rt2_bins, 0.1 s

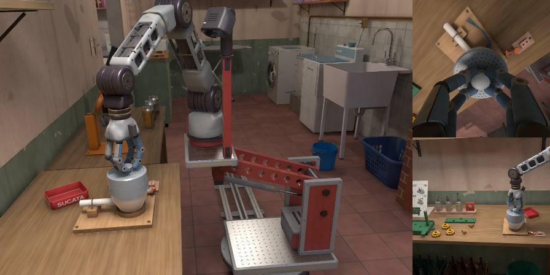R 567 514 164, 0 0 -100, -63 -78 0, 12, tips 22 -13 145, 18 15 146, -18 12 145, -18 -14 145. Camera 391 1418 577, -6 -93 -35, -100 8 -3

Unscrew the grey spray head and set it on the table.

0 128 128 129 128 128 128 188 128 126 128 128 131 128 128 131 128 128 126 128
